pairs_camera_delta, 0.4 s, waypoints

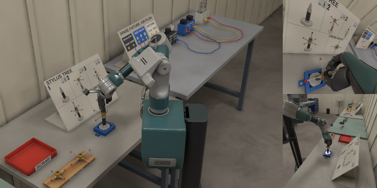R -203 78 2048, 0 85 53, -25 -52 82, 16, tips 16 33 123, 24 63 124, 6 66 124, -10 40 62, -21 40 56. Base. Camera 1314, 1 -84 -54

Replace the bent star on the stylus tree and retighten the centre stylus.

position x=+1 y=+0 z=-2 rotation rx=-0.2 ry=-34.7 rz=-21.7 grip=-15 thumb thumb_x=-1 thumb_y=+7 thumb_z=-1 index index_x=+0 index_y=-2 index_z=+0 middle middle_x=+0 middle_y=-6 middle_z=-1 ring ring_x=+0 ring_y=+1 ring_z=-5 little little_x=+0 little_y=+1 little_z=-3 | base forward=+0 left=+0 turn_left=+0.0
